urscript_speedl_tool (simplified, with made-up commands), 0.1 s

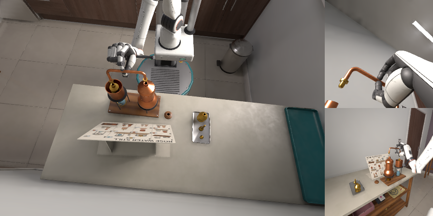R -147 566 378, -11 -8 -99, -14 -99 9, 0, tips 25 53 154, 26 79 156, 9 64 89, -14 61 80, -31 59 73. Base. Camera 940, 4 93 36, 100 -5 0

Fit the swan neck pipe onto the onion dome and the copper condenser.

speedl(in_tool([-0.004, -0.048, -0.008, 0.00, 0.00, 0.00]), a=5)
rq_move(255)
set_thumb([0.000, 0.000, 0.000])
set_index([0.000, 0.000, 0.000])
set_middle([0.000, 0.000, 0.000])
set_ring([0.000, 0.000, 0.000])
set_little([0.000, 0.000, 0.000])
set_base([0.000, 0.000, 0.00])
